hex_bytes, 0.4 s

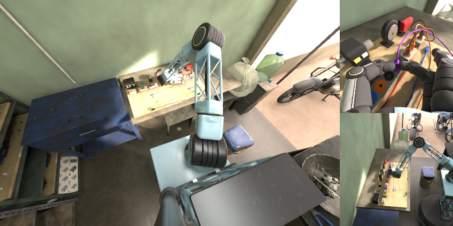R 81 792 914, 49 49 72, 84 -5 -54, 5, tips 0 -15 157, 30 94 177, 0 14 159, -30 95 176. Camera 849, 0 86 51, 100 0 0

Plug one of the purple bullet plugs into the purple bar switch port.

81F8067E3800800800FFF80078D8428008AB7AE8008AA8758008AB7AE
